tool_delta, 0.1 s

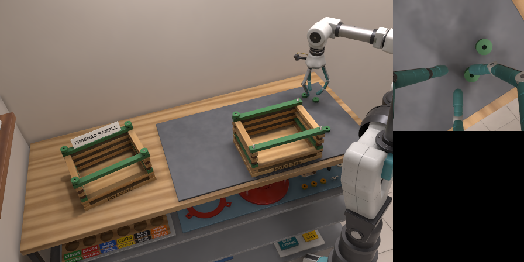R 416 1062 1394, 0 100 -1, 81 0 59, 36, tips 0 -24 199, 22 12 200, -22 12 199. Base. Camera 1144, -7 66 74, 99 11 0

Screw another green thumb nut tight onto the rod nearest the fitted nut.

R498530524500501487499t500501500i500500500m500500500 B500500500
